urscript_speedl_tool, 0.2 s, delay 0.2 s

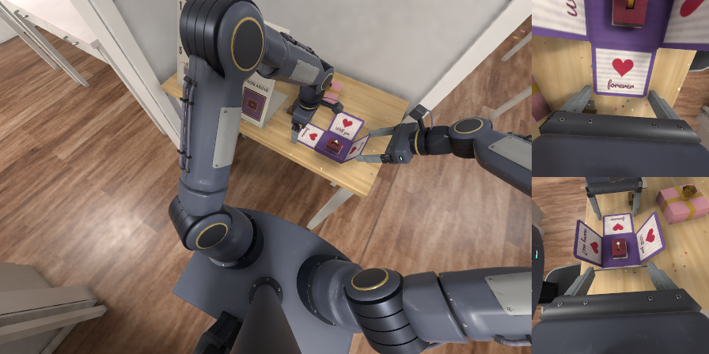R 310 516 345, -60 70 39, 54 0 84, 96. L 129 580 459, 0 100 0, -54 0 -84, 104. Base. Camera 592, 0 91 42, 100 0 0

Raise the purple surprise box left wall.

speedl(in_tool([0.000, 0.000, 0.000, 0.00, 0.00, 0.00]), a=5) # right
rq_move(46) # right
speedl(in_tool([0.000, 0.000, 0.000, 0.00, 0.00, 0.00]), a=5) # left
rq_move(29) # left
set_base([0.000, 0.000, 0.00])
